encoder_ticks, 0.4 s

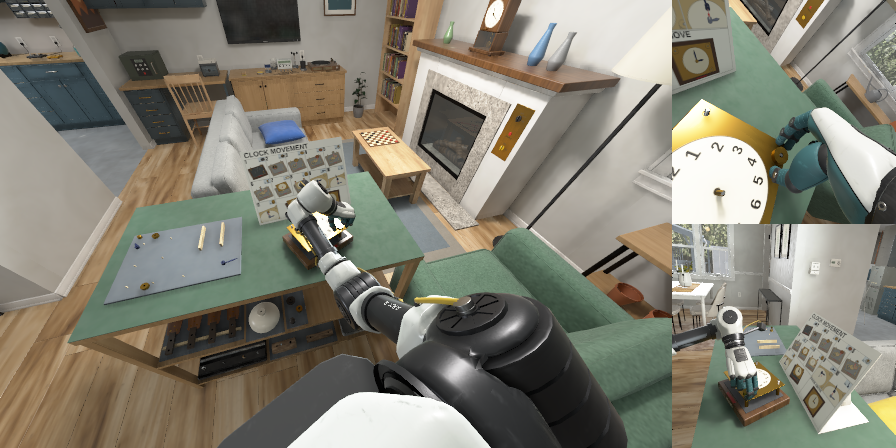R joints 32 7 70 -31 -99 82, 515 -393 98, 0 1 -100, -3 -100 -1, 31, tips 15 23 125, 24 69 126, 6 69 125, -10 41 60, -22 40 54. Torso joints 444. Base. Head -35 46. Camera 59 -50 698, 57 -40 -72, -58 -81 0
2410,2129,2850,1695,919,2980,31,15,23,125,24,69,126,6,69,125,-10,41,60,-22,40,54,444,0,0,2048,1645,2570

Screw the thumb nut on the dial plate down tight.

2248,2250,3107,2014,1137,2436,30,15,24,125,24,69,126,7,69,125,-10,39,64,-21,39,58,444,0,0,2048,1645,2570
